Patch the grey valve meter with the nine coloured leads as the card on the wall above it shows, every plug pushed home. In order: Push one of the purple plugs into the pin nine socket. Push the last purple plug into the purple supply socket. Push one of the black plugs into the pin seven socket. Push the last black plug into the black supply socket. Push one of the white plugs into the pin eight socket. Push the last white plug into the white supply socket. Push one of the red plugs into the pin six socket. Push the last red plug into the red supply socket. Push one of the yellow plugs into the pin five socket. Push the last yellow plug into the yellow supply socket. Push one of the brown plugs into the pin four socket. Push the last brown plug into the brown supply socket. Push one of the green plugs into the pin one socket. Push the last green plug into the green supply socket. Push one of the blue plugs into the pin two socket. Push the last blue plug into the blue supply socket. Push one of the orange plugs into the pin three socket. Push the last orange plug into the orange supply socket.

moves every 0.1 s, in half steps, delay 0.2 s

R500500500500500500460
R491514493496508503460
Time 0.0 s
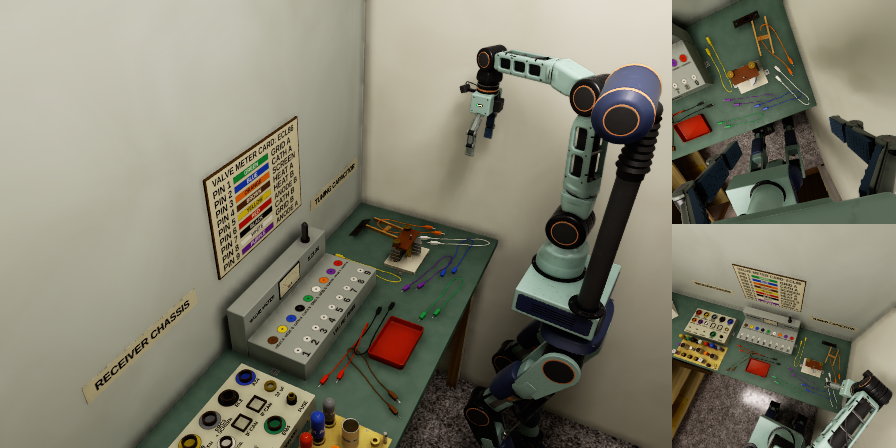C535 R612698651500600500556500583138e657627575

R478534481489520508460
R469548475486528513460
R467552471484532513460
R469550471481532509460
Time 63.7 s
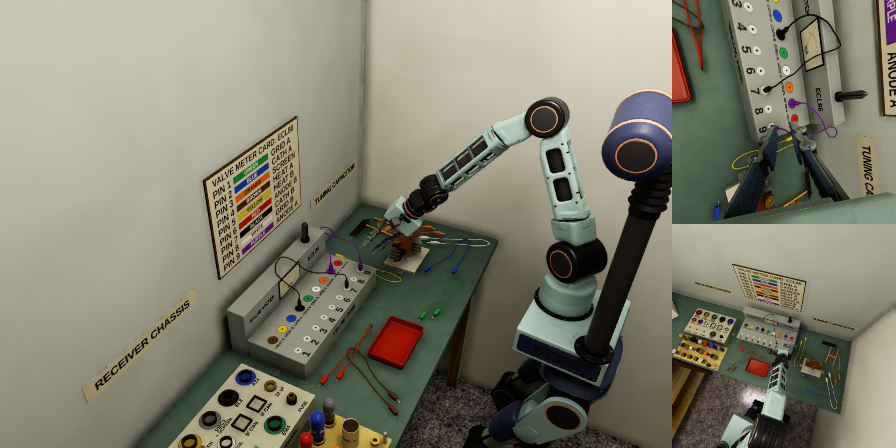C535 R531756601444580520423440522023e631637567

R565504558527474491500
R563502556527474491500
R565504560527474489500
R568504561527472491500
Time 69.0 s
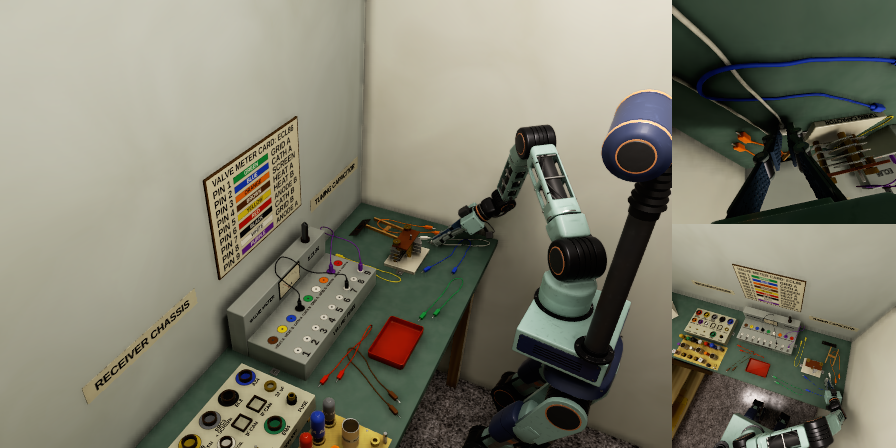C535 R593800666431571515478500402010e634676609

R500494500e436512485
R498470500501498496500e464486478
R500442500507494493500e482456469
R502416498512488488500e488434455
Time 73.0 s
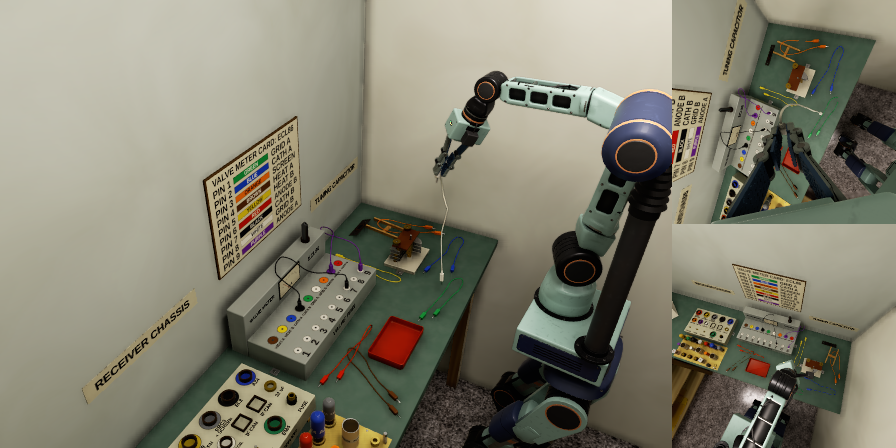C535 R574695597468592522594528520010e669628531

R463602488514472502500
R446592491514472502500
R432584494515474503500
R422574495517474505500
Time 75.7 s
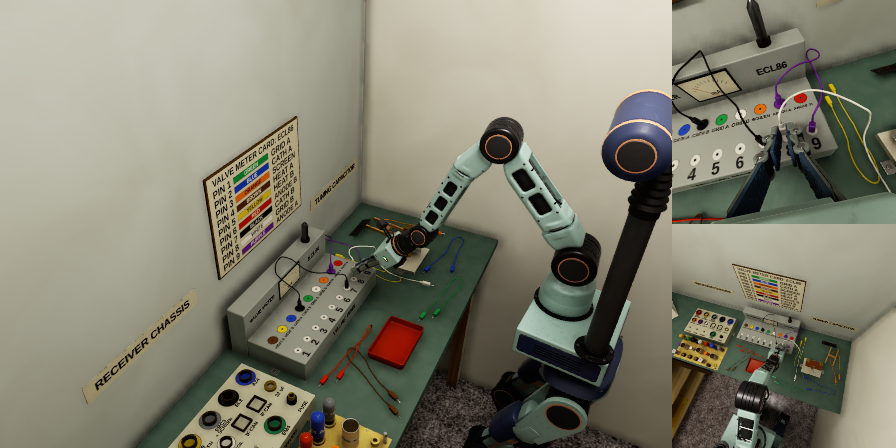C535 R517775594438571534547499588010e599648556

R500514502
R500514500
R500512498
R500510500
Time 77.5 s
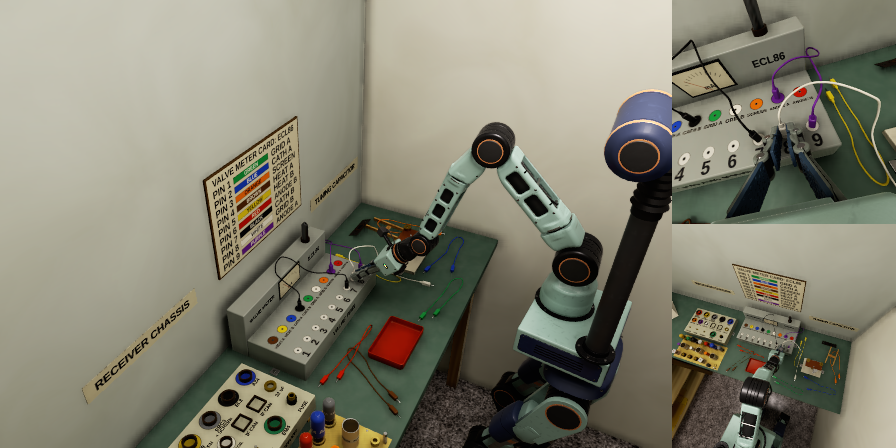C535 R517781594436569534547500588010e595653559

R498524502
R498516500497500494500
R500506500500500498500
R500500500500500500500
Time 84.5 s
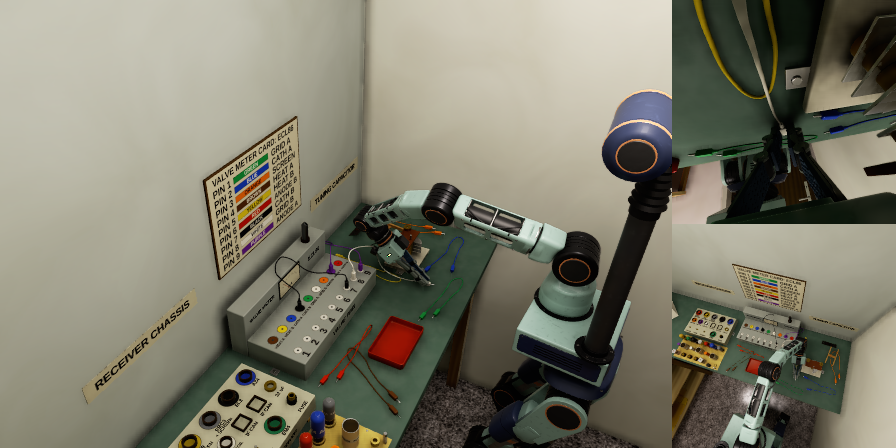C535 R571800611568571479530500595010e572702570

R466416469515500528500
R452418458516500532500
R441422451518502533500
R436428448518502533500
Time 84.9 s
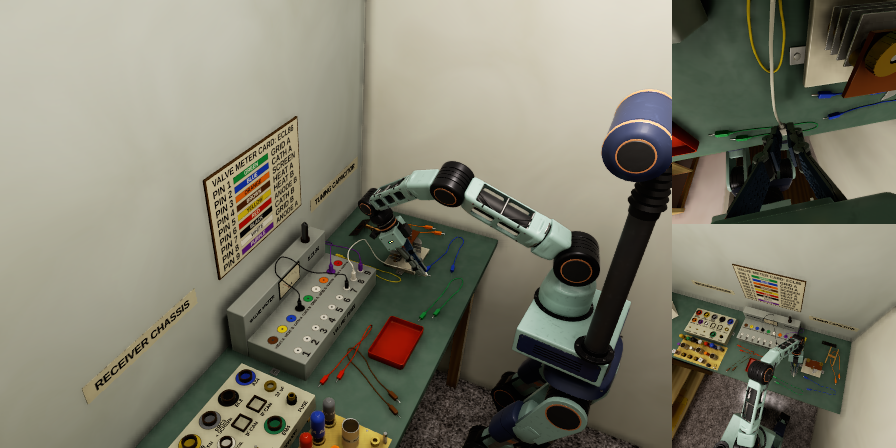C535 R566784606555582486531496595010e574682562

R433432445516502534500e544416429
R435440444514504532500
R429440443516504534500
R428444446516502534500
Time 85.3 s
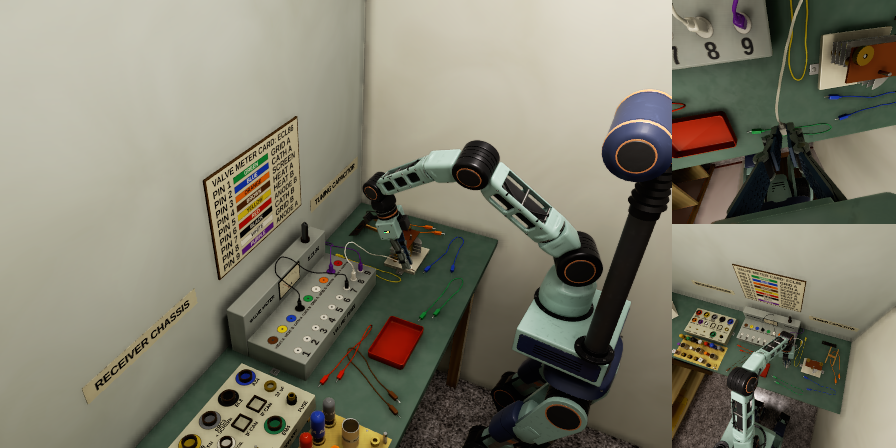C535 R550767594529596498534492594010e586656543

R424448448514502536500
R418452451514502536500
R418458460514502536500
R409466465514502536500
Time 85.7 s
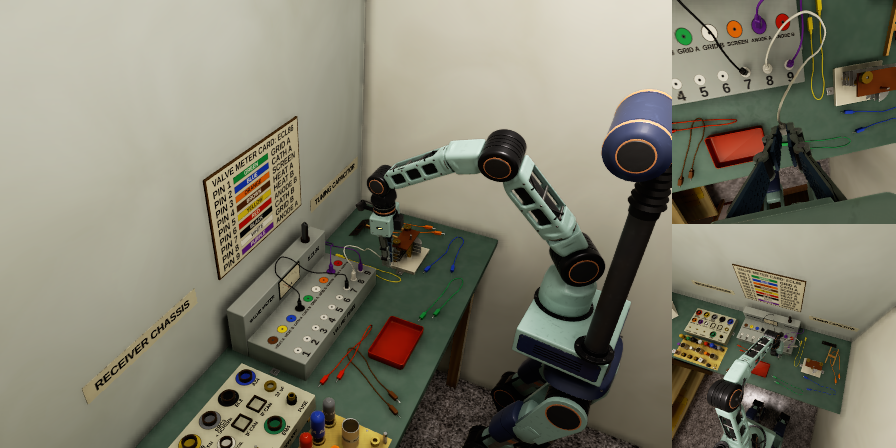C535 R534756583503599510538490592010e597645533

R406474474512502536500
R398484485513502538500
R398496496513502538500
R399512505513502538500
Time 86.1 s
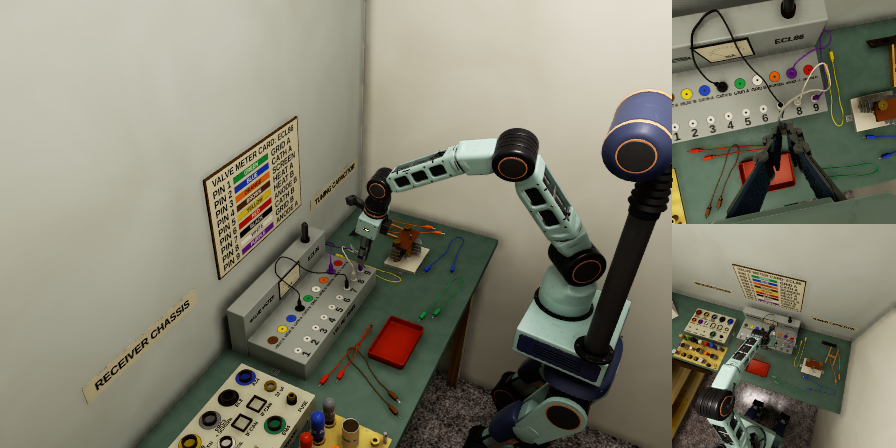C535 R514750577477595520542491590010e599643527

R404528509513502538500
R418552508513502538500
R432576508512502536500
R461586507512500532500
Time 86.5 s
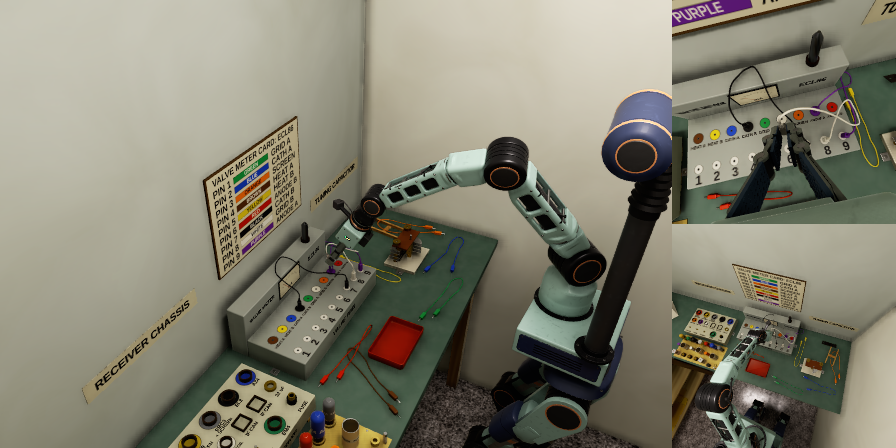C535 R495753578456585528546494589010e595647525

R484584503509500527500
R498564502505500517500
R502544502
R502522502
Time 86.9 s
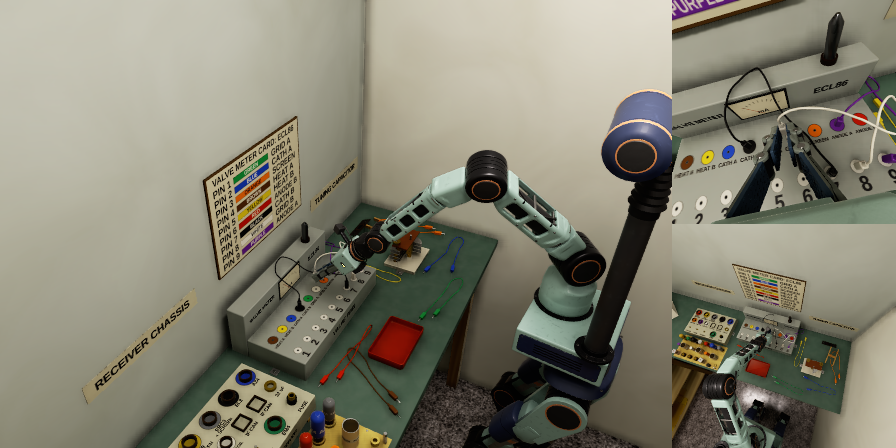C535 R487770579439571534547498588010e585656526

R502512502
hold
hold
hold
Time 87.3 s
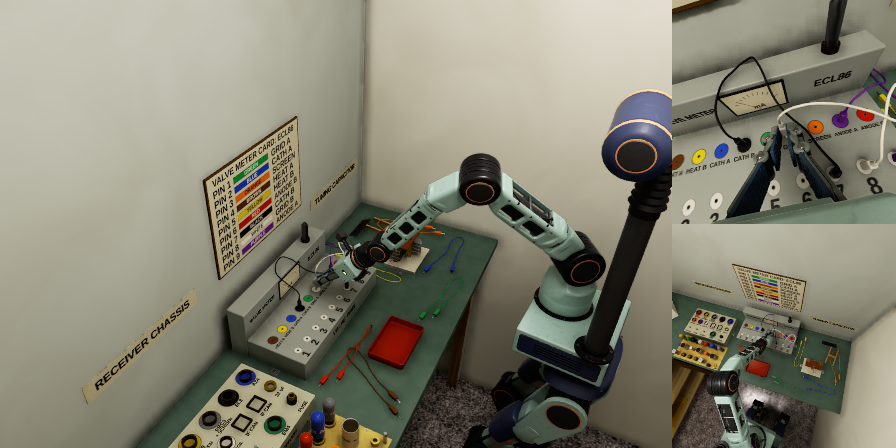C535 R488775579438570535547498588010e582659528

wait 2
R500508502
R501514504498500500500
R500512510
R500506514
R500502512
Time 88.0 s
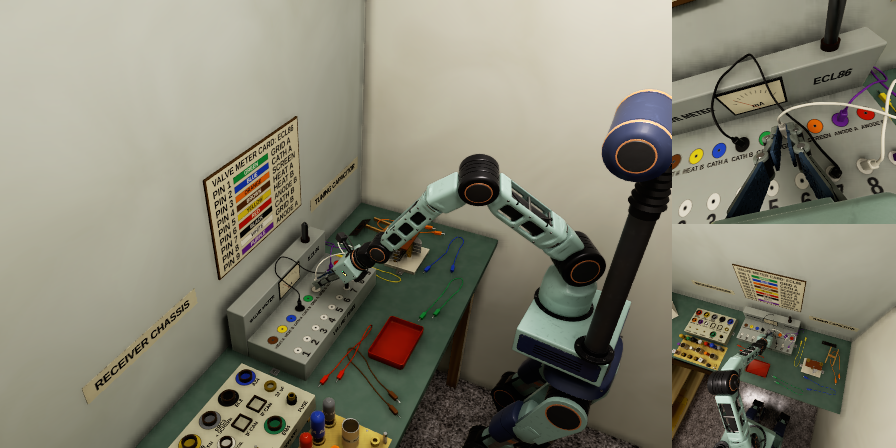C535 R488777580438571534547499588010e581660531

R499502506
hold
R500504500
R500508500
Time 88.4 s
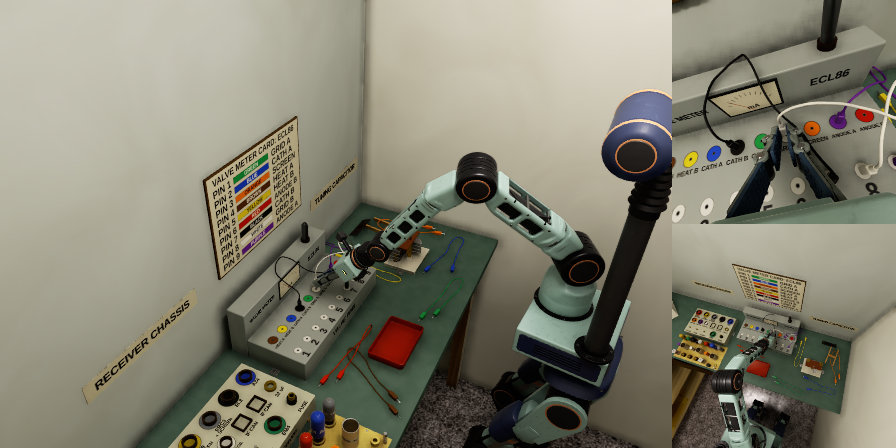C535 R488777582438571534547499588010e581660532

R500510500
R502510500
R502510500
hold
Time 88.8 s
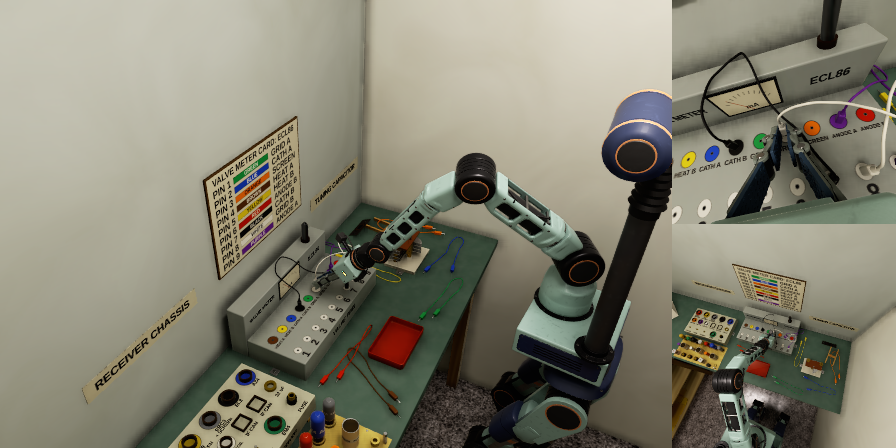C535 R488778582438571534547499588010e581661533

hold
hold
R500512500
R500520500500500498500
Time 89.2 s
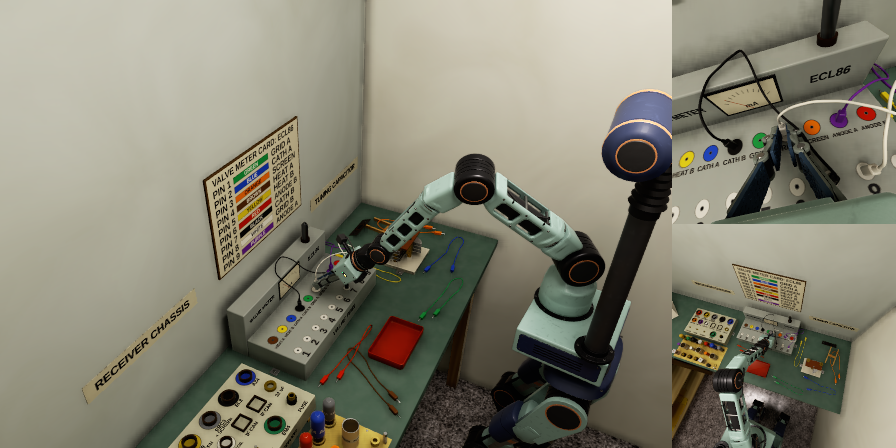C535 R488779582438570534547499588010e580661533

R500526500
R500532500
R500530500
R500528500
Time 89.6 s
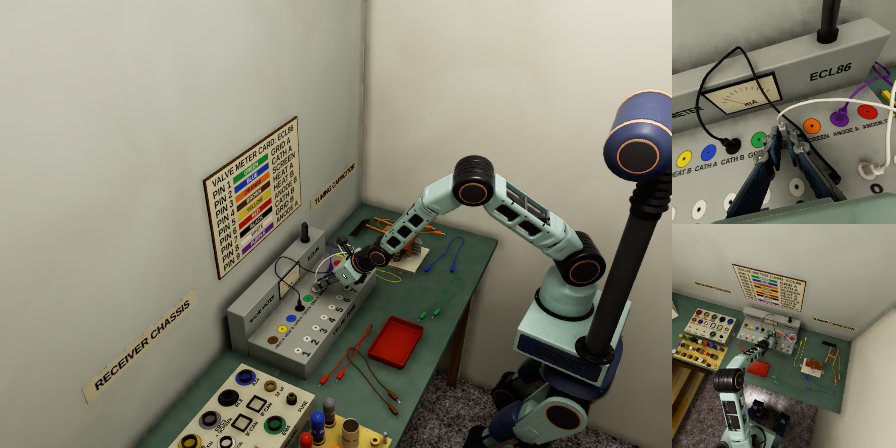C535 R488781582437570534547499588010e579663533

R500528500497500494500
R498526500496500490500
R498526500494500489500
R498524500
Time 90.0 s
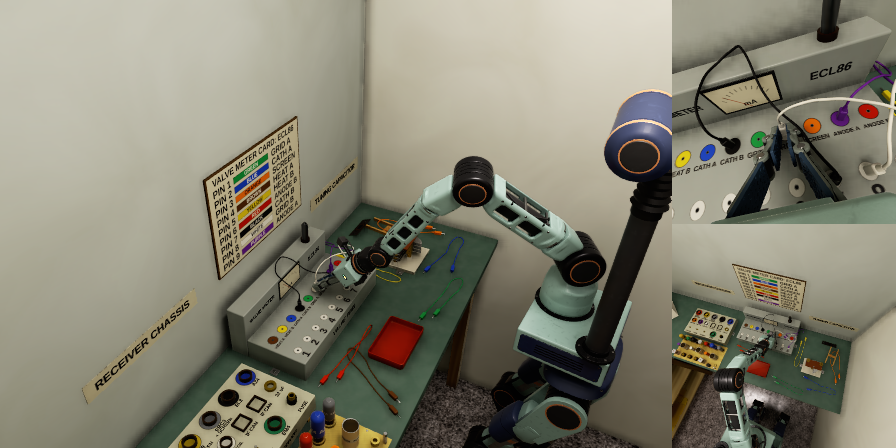C535 R488781582437570534547499588010e579663533

R500516500497500494500
R502508500500500498500
R502502500500500500500
R502496500500500500500
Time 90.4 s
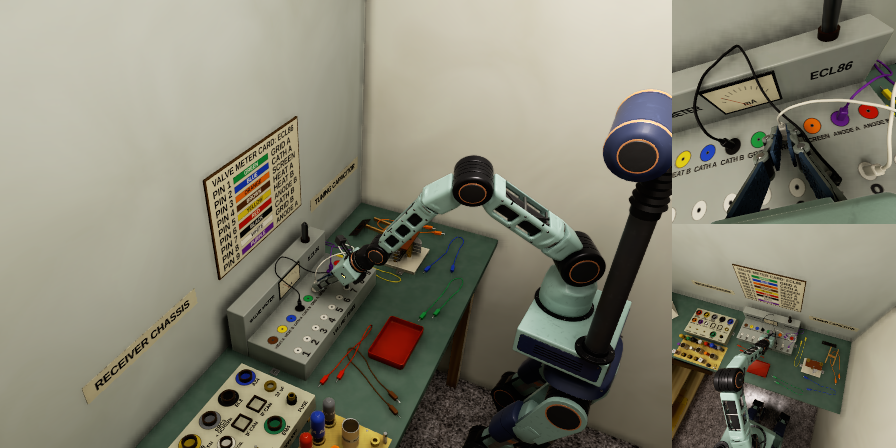C535 R487781582439571534547499588010e579663533

R502496500500500500500
hold
hold
R502496500500500500512
hold
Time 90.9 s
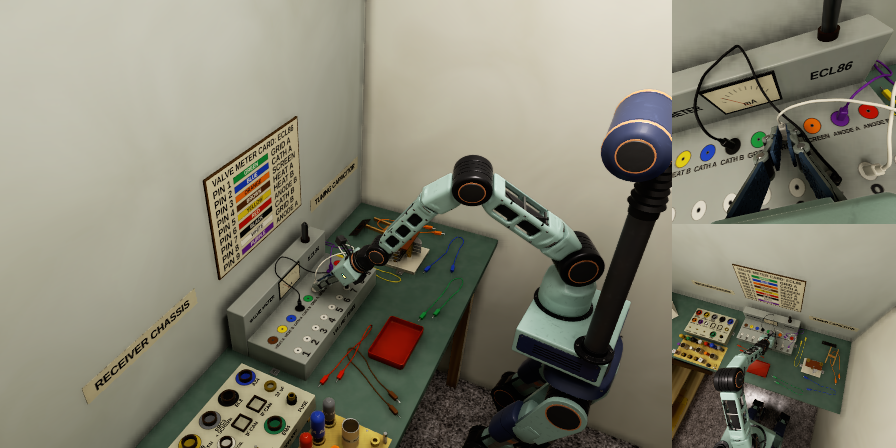C535 R487781582438571534547499588010e580662533

hold
hold
R500496500
R511474494
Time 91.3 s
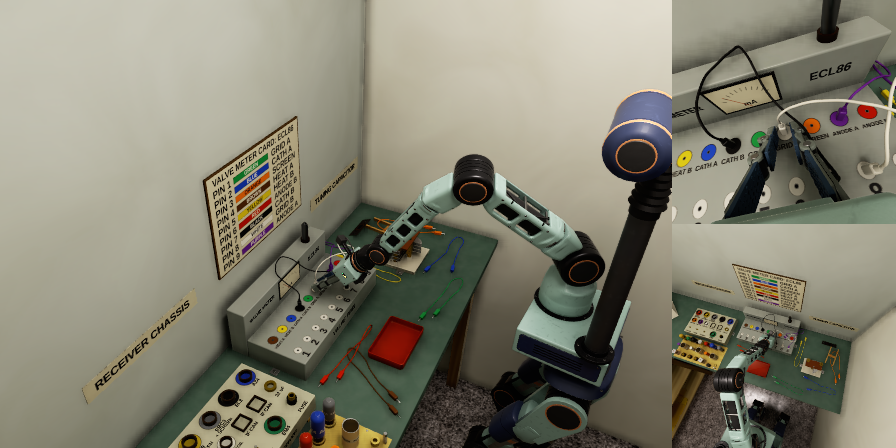C535 R488780582438571534547499588023e580662533

R520454488498500500500
R522450486488504502500
R521458490474506503500
R517466491466508504500
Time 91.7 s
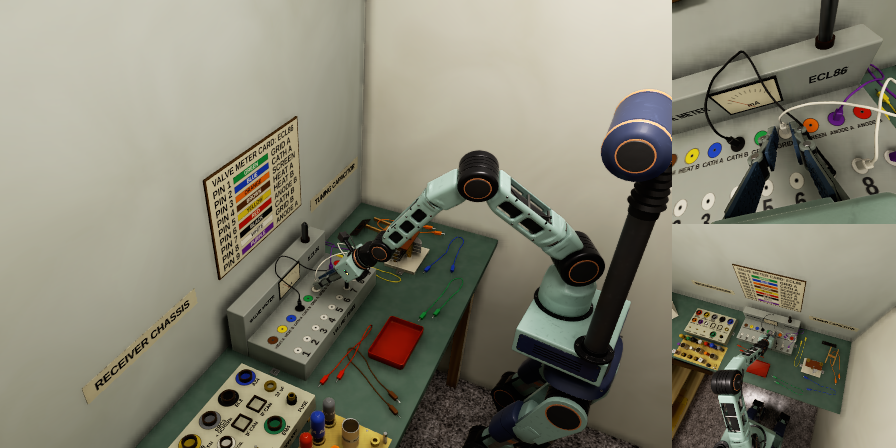C535 R490775580438571533547500588023e583658532

R515468491464508504500
R514472485464508502500
R514474485464510502500
R513476481462510503500
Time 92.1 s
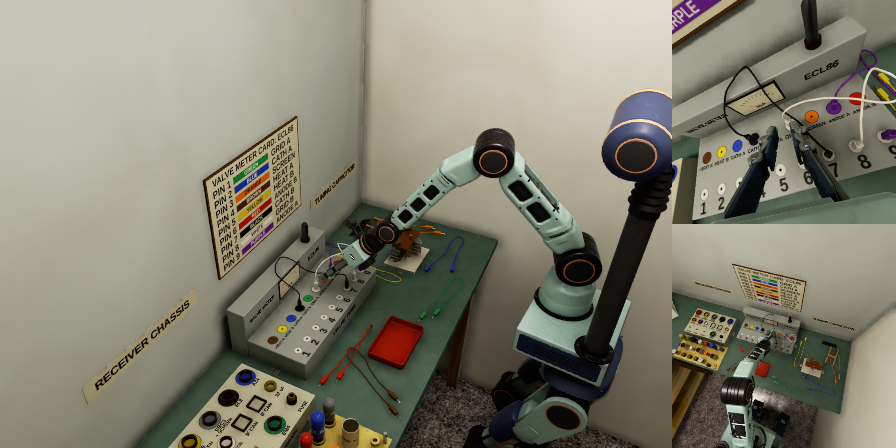C535 R494767578438576519552522582023e596648550

R514478477462508501500
R514482475464510500500
R514484473464510500500
R513490469463510498500
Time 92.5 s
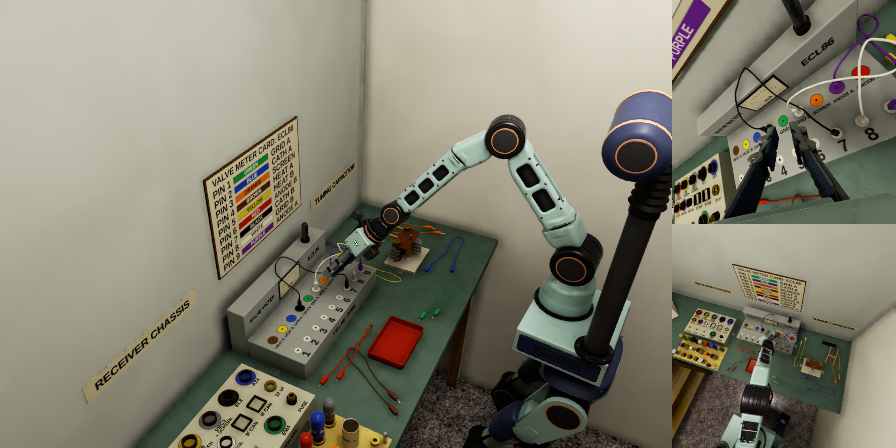C535 R497762574437578505557542571023e604647561

R513492471461510497500
R511496468463510496500
R511498468465510496500
R512502463464508494500
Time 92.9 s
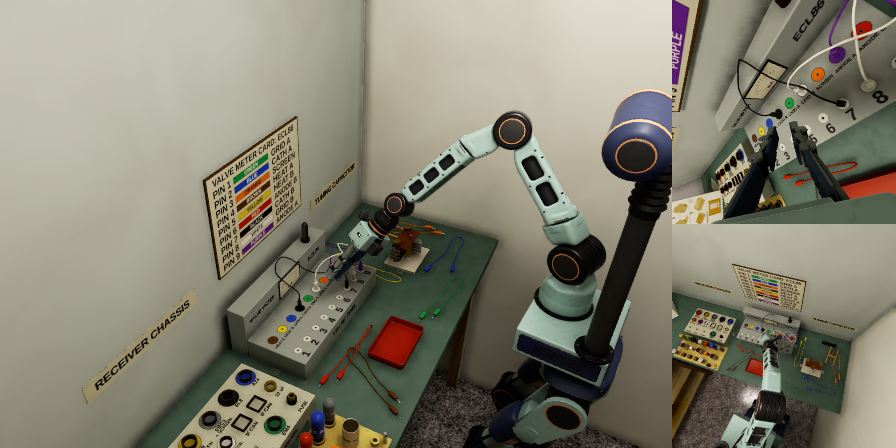C535 R500759567438577487564559549023e611649574

R512506463464510492500
R510508462464510490500e501520526
R509510460464510490500e496522523
R507512458463510488500e494524523
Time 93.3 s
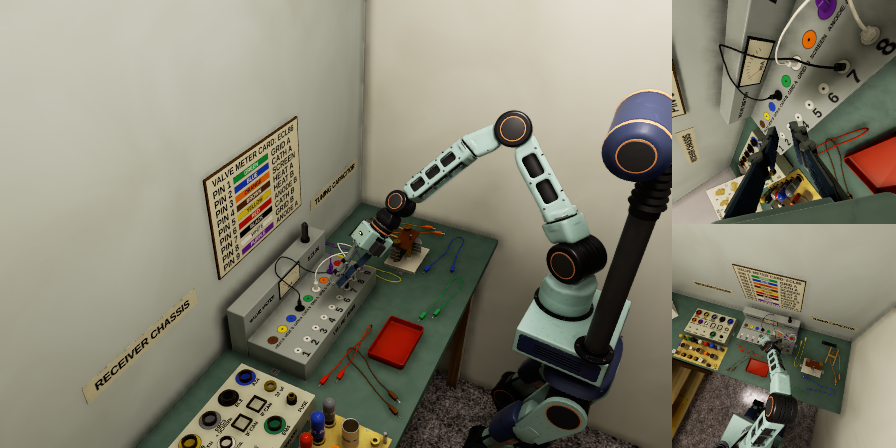C535 R502760560440575473569566530023e613652580

R509514458465510488500e492524522
R509516456469512485500e487522517
R508518454469512483500
R509522456470510481500
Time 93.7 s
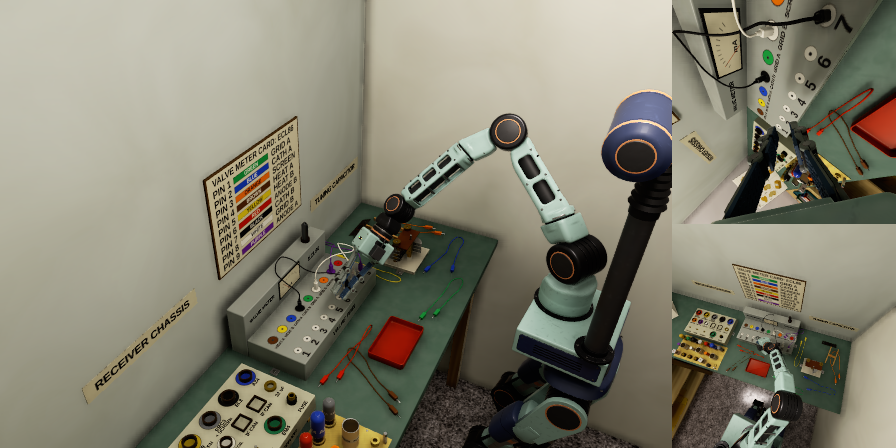C535 R504762552443571459576565507023e612657585

R509524456470510479500
R508528454474512476500
R508532454475512474500
R509536456479512473500
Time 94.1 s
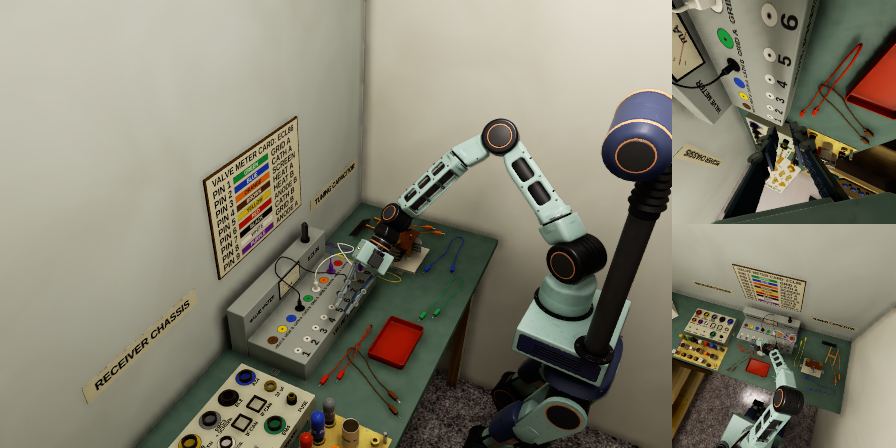C535 R506767540449567446585551484023e606662586

R507542458481512471500
R506546462482514469500
R505550469484514468500
R504554475486514468500
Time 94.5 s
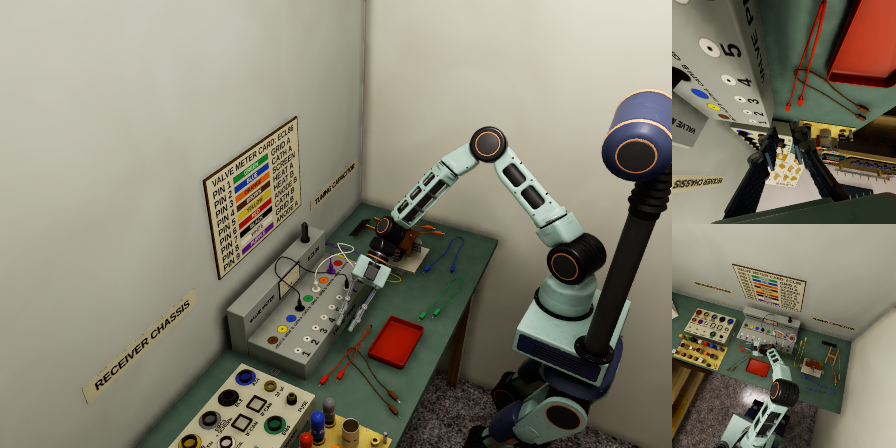C535 R507776531458568439591529469023e597667582

R503554481489514470500
R502550486494510477500
R501538492498506486500
R501522496
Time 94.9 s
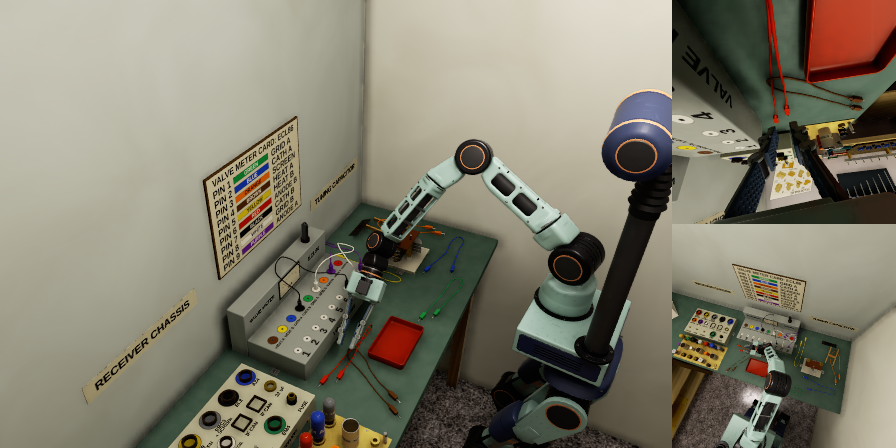C535 R508786526467569436591506459023e590672579

R502508500
hold
hold
hold
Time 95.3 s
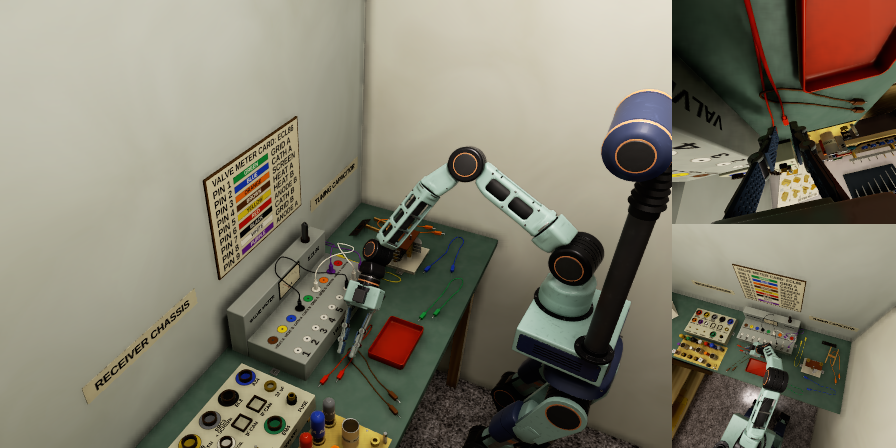C535 R508791525469571436590500457023e586675577

R493508481
R485518460
R482530454
R485534462
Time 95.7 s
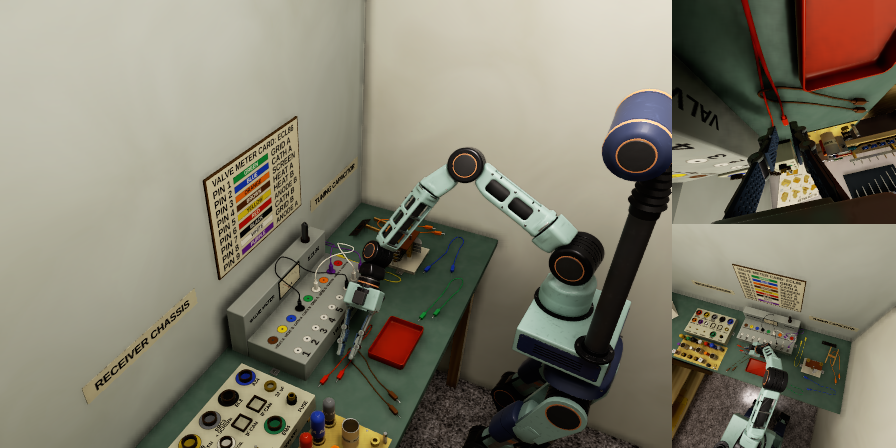C535 R507792522469571436590500457023e586675577

R490530479
R496526490
R500514498
hold
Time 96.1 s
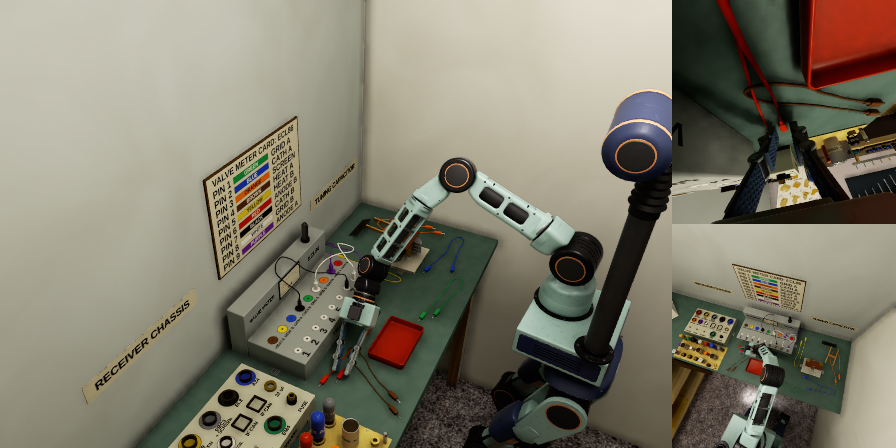C535 R505799516469571436590500457023e581681574

hold
R500502500500500498490
R500502500500500498490
R500500500500500500480
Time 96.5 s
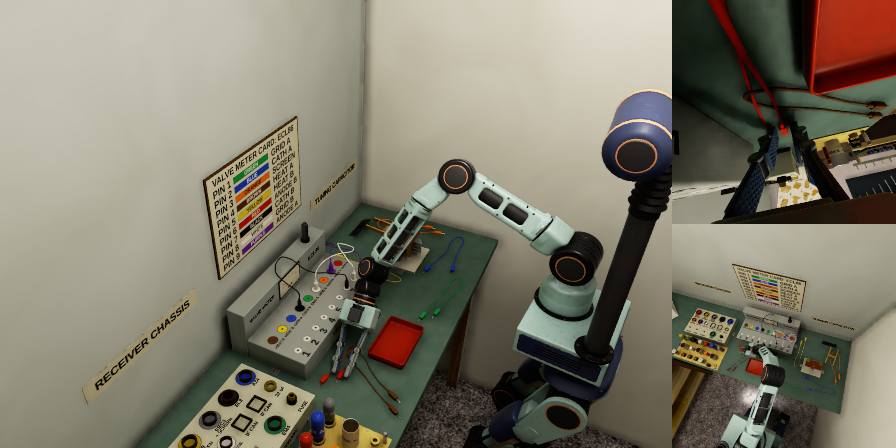C535 R505800516469571436590500457022e580683575

hold
R500500500
hold
hold
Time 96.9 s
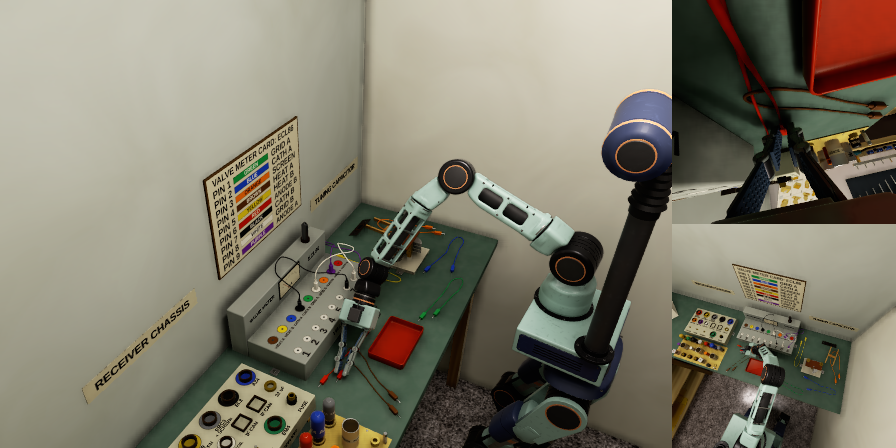C535 R505800516469571436590500457011e580683575

hold
R500474500501498504500
R500444502501498508500
R505416507503494518500
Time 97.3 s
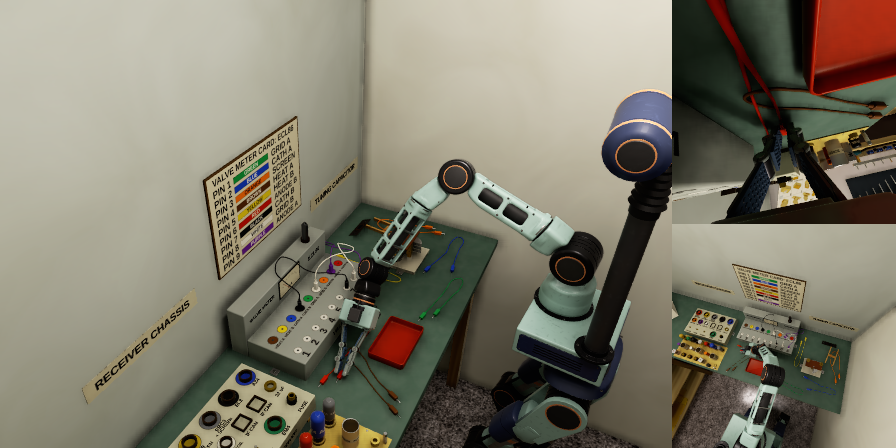C535 R505800516469571436590500457010e580683575

R508402513505490528500
R511394518507490529500
R514388522507490531500
R514390522507490531500
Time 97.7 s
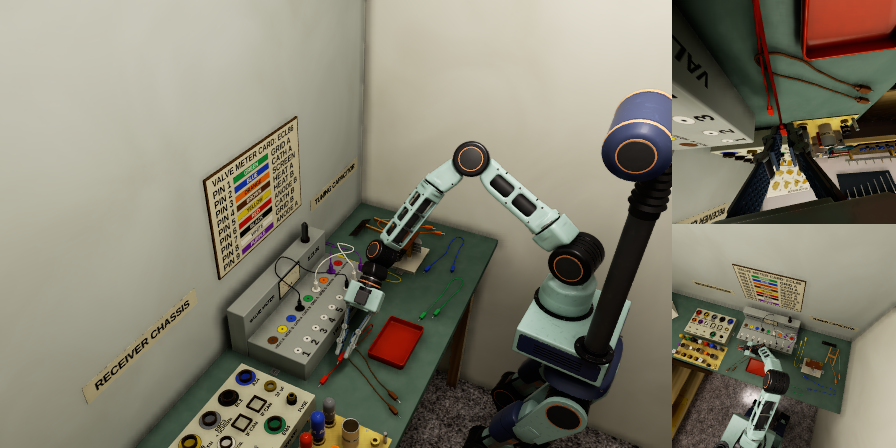C535 R506778518460567438591519462010e593668579

R514394524507490531500
R513390528507490531500
R515394526509490529500e581458512
R515390528509492531500e584458506
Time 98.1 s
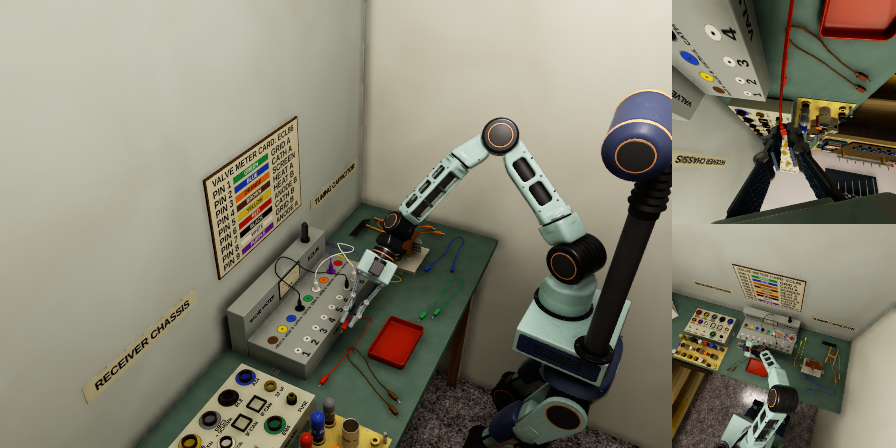C535 R509757523450562439587539469010e606658582

R515390528509492531500e582458496
R515390528511492529500e579458486
R513392526511494527500e575460479
R515392526513494526500
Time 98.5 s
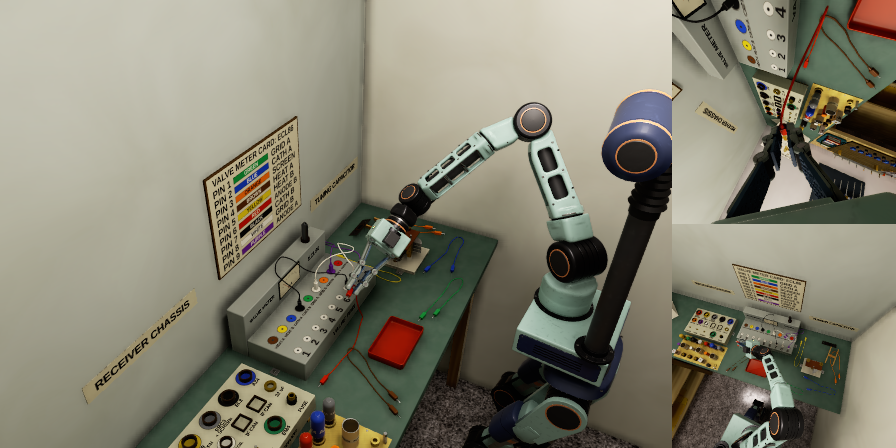C535 R513731529440555441576562480010e628645581

R515392526513494526500
R513390528513494526500
R513390528515496526500
R515392530514496524500
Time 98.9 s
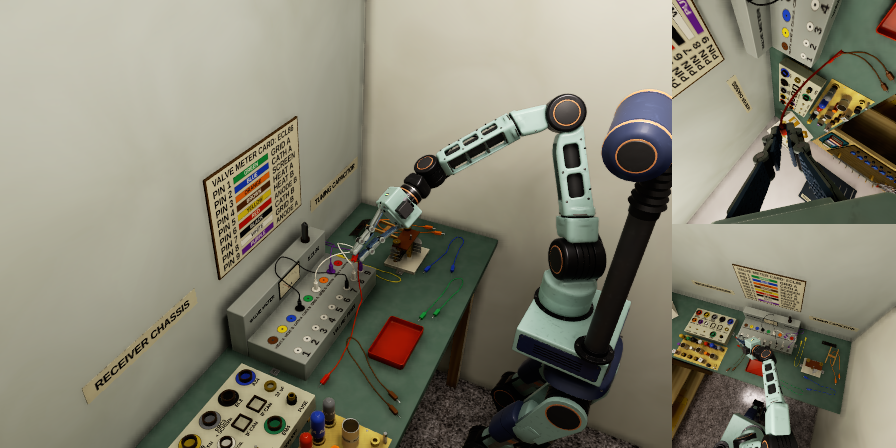C535 R516710534433549444565575489010e640639574

R520394531514496522500
R525396540516496522500e557490468
R537404548518496521500e565500487
R551418558518496519500e574508503
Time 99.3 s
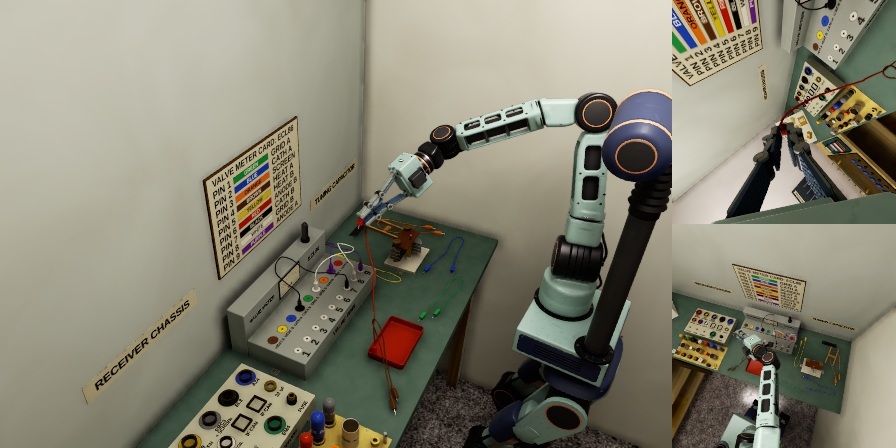C535 R521685542426544449551586502010e655632559

R565434568518496519500e579516513
R574458572517496517500
R580480575519498515500
R582500575521498515500
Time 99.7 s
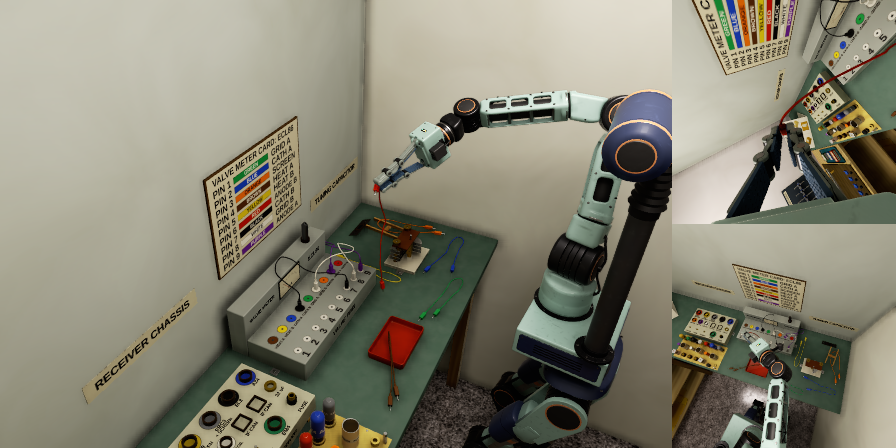C535 R534672556422541454538591516010e672635561

R584516575522498512500e577532513
R582530573522498510500e570532506
R577540568524498508500e563534503
R576554566526496508500e562538503
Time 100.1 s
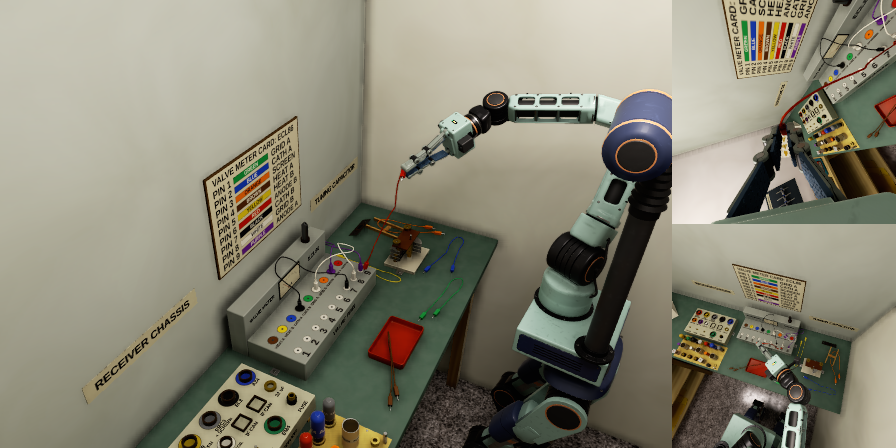C535 R550673569418540459530591529010e686640563

R569564559525496506500
R555580545525498506500
R543594535525498504500
R526604520527498501500
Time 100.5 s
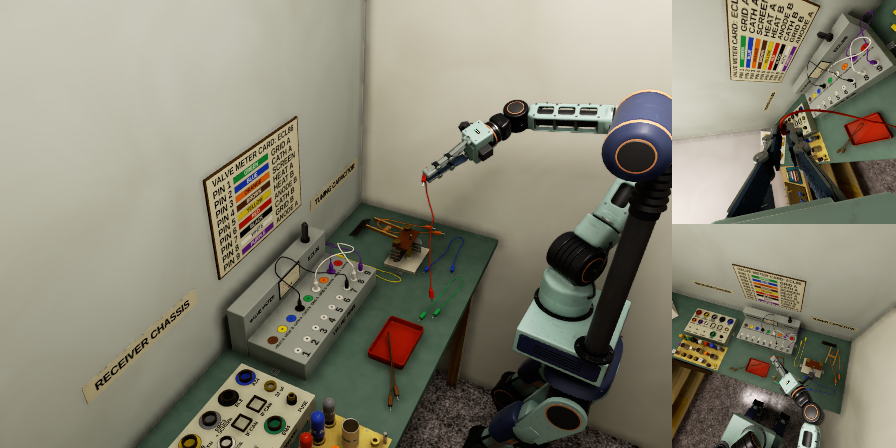C535 R566686582417542464524585546010e699648564

R505610507529498501500
R479608496529498501500
R460600493528496499500
R439592488530496497500
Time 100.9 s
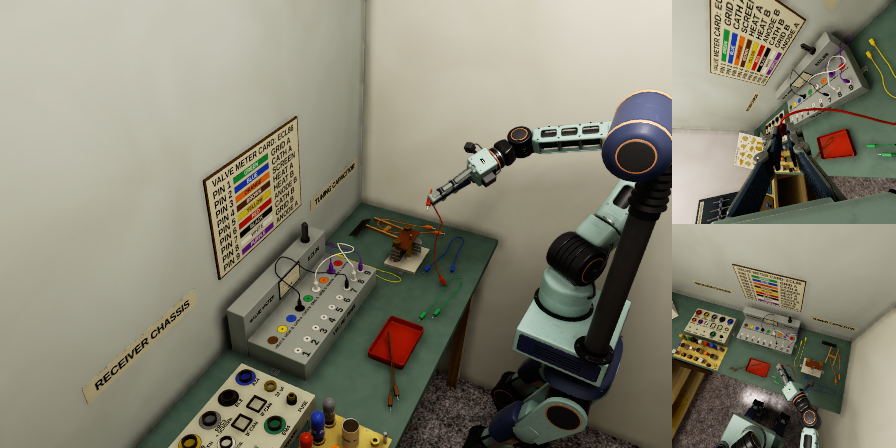C535 R569708586416546471520575562010e706656569

R425580487530496497500
R412570483532496494500
R406560484532496494500
R404552482530496495500
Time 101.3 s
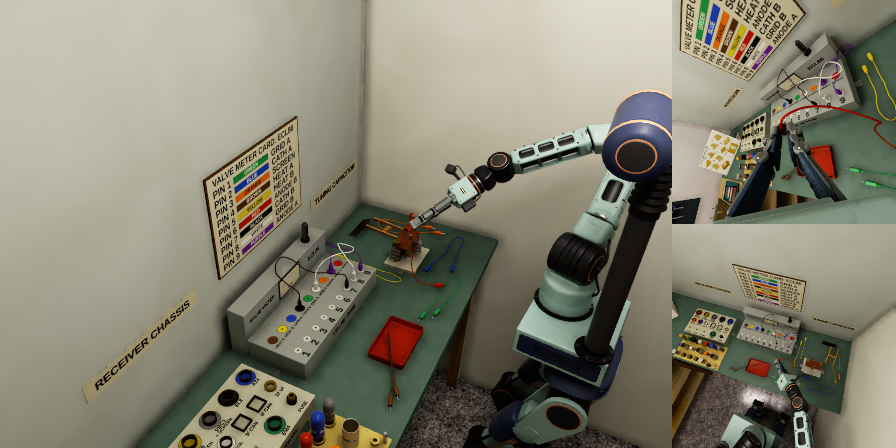C535 R553729583418554479518558580010e690656585

R402546483530496495500
R402546483532496494500
R402548483531494493500
R410552483529494493500
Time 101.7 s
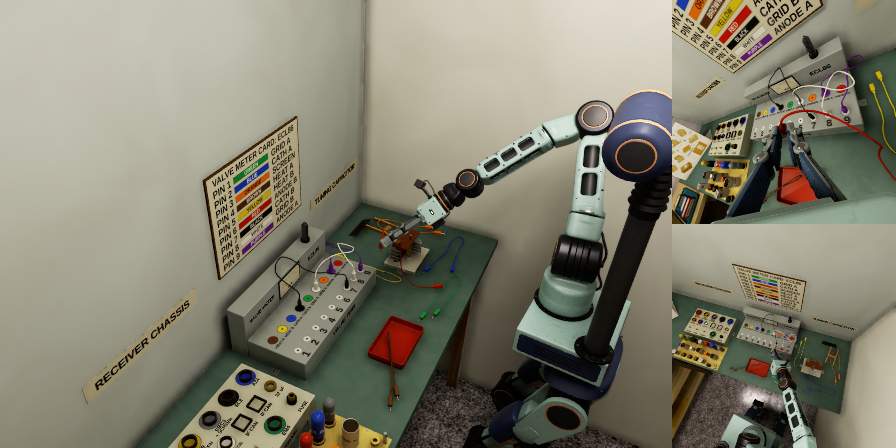C535 R535740580421560487516540590010e668652590

R414556485529494493500
R420566486529494493500e363498457
R429576486529492491500e368510454
R450580491527492491500e388518461
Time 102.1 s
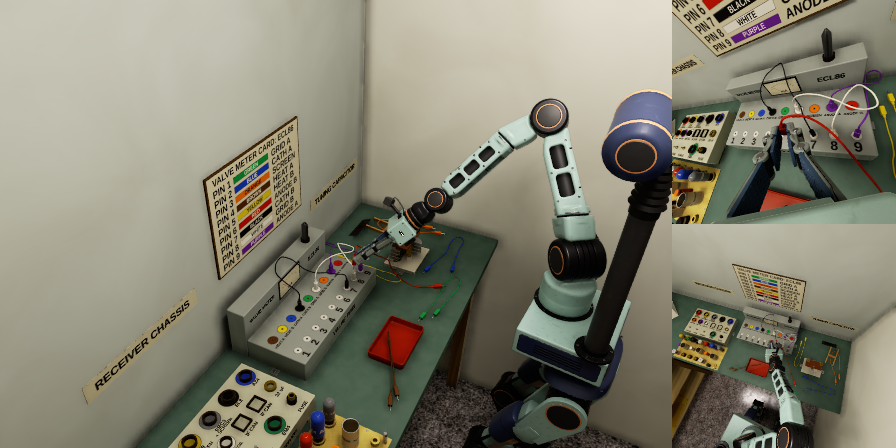C535 R514755576425566498512517598010e630648584

R471580495525494492500e408524471
R487562498515498495500
R496542499506500497500
R498522500
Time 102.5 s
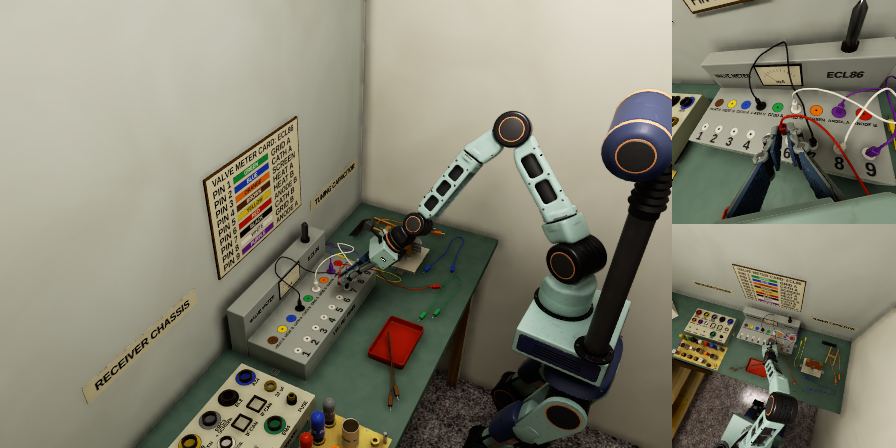C535 R507770574429570505507500600010e613652580

R498510500
R500504500
hold
hold
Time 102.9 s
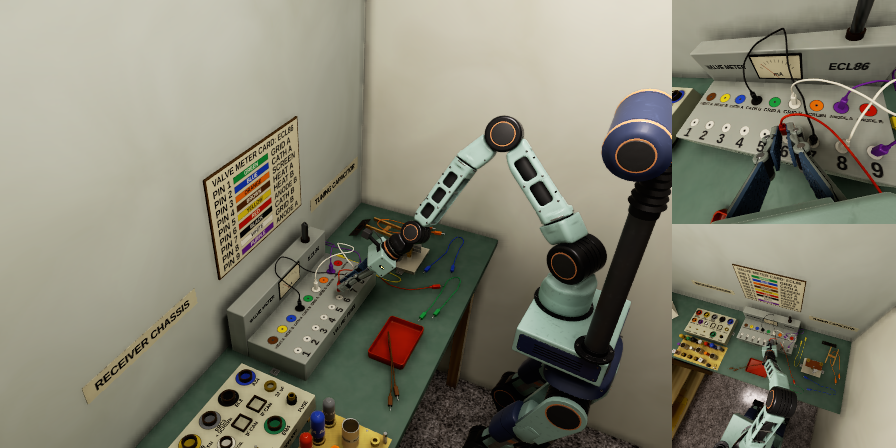C535 R506774574430571506507499600010e608655580

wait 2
R502506500
R502512500
R502514502
R500514502
R500512500
